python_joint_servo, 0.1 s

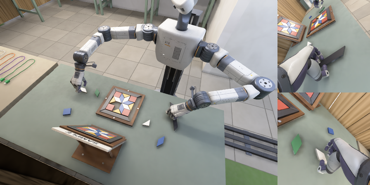R joints 74 66 -74 83 83 -54 1, 631 -422 19, 0 0 -100, 97 25 0, 23, tips 16 20 106, 16 73 108, 7 43 74, -10 40 66, -21 39 60. L joints 83 69 -92 120 89 -48 -9, 468 202 3, 0 0 -100, -53 85 0, 10, tips 17 -28 106, 18 -64 107, 7 -44 71, -10 -40 63, -21 -39 57. Torso joints 609. Base. Camera 972 234 786, -54 -31 -78, -53 85 3
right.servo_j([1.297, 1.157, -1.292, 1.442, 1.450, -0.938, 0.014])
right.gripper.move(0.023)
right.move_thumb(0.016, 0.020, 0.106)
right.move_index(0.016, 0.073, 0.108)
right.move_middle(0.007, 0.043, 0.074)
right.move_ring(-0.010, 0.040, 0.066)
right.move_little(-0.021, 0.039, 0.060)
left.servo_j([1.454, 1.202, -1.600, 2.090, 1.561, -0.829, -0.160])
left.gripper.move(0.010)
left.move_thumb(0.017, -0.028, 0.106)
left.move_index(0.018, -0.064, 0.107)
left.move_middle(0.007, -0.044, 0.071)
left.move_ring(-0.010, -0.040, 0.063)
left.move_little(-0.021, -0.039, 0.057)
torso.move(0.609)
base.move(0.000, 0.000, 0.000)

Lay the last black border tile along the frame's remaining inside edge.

right.servo_j([1.288, 1.158, -1.294, 1.443, 1.447, -0.927, 0.015])
left.servo_j([1.462, 1.204, -1.593, 2.095, 1.568, -0.840, -0.155])
left.gripper.move(0.000)
left.move_thumb(0.017, -0.033, 0.104)
left.move_index(0.019, -0.057, 0.105)
left.move_middle(0.007, -0.044, 0.069)
left.move_ring(-0.010, -0.040, 0.061)
left.move_little(-0.020, -0.040, 0.056)
